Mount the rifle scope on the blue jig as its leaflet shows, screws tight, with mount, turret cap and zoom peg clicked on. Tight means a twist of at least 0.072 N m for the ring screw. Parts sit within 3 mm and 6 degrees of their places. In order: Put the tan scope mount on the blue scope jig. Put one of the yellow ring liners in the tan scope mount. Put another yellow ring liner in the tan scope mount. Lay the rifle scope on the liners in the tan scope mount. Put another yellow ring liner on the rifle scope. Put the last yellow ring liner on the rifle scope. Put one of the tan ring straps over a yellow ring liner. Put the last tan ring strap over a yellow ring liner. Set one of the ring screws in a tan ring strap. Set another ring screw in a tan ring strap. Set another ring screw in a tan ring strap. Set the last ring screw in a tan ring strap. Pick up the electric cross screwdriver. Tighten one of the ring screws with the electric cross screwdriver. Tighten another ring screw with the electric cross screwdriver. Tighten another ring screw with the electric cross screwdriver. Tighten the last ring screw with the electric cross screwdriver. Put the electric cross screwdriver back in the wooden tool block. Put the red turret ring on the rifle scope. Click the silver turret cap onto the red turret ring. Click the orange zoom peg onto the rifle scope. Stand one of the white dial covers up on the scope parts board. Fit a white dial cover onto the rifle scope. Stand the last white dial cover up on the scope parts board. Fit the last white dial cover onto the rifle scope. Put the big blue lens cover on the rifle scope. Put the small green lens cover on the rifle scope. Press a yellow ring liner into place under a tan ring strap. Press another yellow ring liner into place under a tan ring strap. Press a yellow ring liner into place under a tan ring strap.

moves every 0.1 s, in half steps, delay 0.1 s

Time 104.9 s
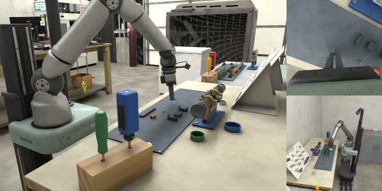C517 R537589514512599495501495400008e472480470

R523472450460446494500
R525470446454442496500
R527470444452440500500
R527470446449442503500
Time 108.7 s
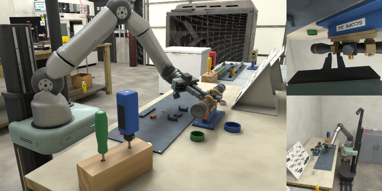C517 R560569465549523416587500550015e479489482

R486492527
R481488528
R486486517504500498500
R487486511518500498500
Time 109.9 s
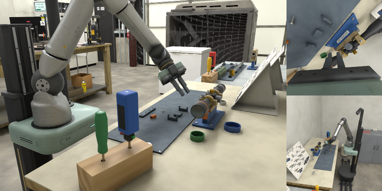C517 R545571476549573453587459527015e457470468

R460522522574514507500
R462520523572514509500e467488443
R466516521567514510500e480496434
R466514519563514512500e489502427
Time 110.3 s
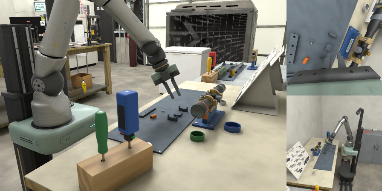C517 R536576481544590493589456492019e447465458

R464514521563514516500e498514407
R464514519565514518500e505530382
R466510519564512520500
R468506517558510519500
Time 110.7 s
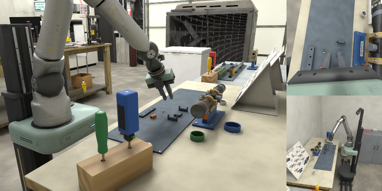C517 R528579486536588532590475465019e445467439

R477502512545508514500
R485500511527504509500
R493500505514500505500
hold
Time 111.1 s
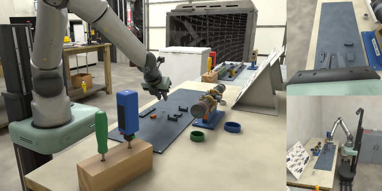C517 R523579489531576557589498454019e446479415

hold
R498500502500500500500
hold
R500500500
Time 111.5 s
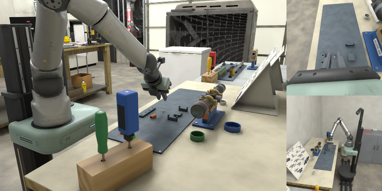C517 R523579489530576558589500454019e446480413

R500504498
R498516496
R496530496500502500500
R496546498
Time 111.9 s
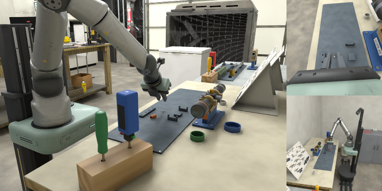C517 R523581488530576558589500454019e447481413

R498554502500502500500
R505548511
R507536515
R505522512
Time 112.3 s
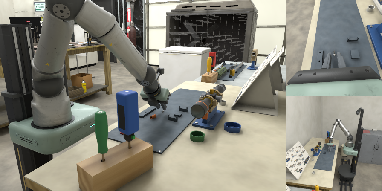C517 R523591489531575558588500453019e454487410

R503510506
hold
R502502500
hold
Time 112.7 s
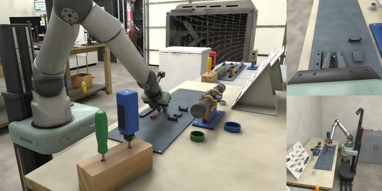C517 R523594491531575558588500453019e457488411

R500500500
R498498500500500500481
R500500500
hold
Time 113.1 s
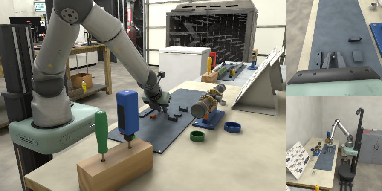C517 R523594491531575558588500453011e457488411

hold
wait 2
R500494500
R500484500
R500476500
